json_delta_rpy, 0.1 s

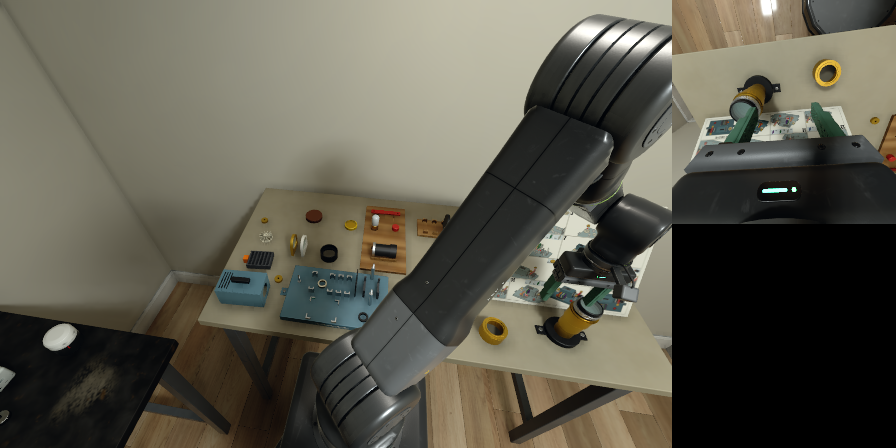R 349 -423 173, 0 -1 -100, 1 100 -1, 77. Base. Camera -89 11 751, 70 12 -70, 17 -99 0

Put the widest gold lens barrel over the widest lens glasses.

{"arm": {"position": {"x": -2.5, "y": 15.5, "z": -6.3}, "rotation": {"roll": 0.0, "pitch": 0.0, "yaw": 3.8}}}
